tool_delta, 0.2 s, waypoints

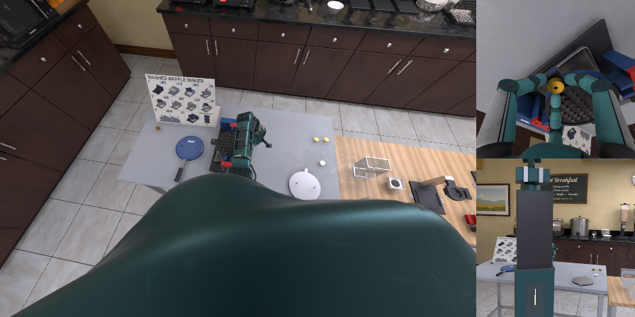R 72 770 451, -13 99 3, -97 -12 -22, 36, tips 0 -26 153, 23 13 152, -22 13 152. Base. Camera 902, 0 90 43, 100 0 0

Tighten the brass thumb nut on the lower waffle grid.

R500500501500500500499t500502500i499500500m500500500 B500500500
